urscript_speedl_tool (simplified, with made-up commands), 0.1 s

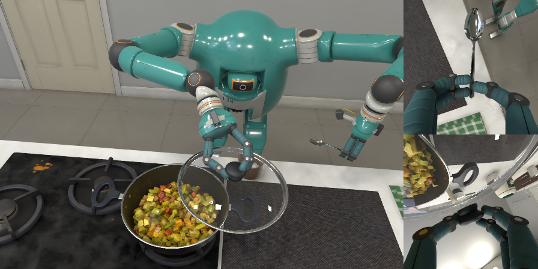R 78 537 540, 34 46 -82, 93 -31 21, 28, tips 0 -23 144, 12 27 146, -12 16 146. L 432 667 737, -13 99 7, 50 0 87, 2, tips 0 12 130, 12 -7 131, -12 -8 131. Camera 756, 0 63 78, 100 -1 0

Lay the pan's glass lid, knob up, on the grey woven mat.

right: speedl(in_tool([0.050, 0.235, 0.088, -0.32, 0.08, -0.09]), a=5)
right: rq_move(230)
right: set_thumb([0.000, 0.000, 0.000])
right: set_index([0.000, 0.000, 0.000])
right: set_middle([0.000, 0.000, 0.000])
left: speedl(in_tool([0.000, 0.000, 0.000, 0.00, 0.00, 0.00]), a=5)
left: rq_move(255)
left: set_thumb([0.000, 0.000, 0.000])
left: set_index([0.000, 0.000, 0.000])
left: set_middle([0.000, 0.000, 0.000])
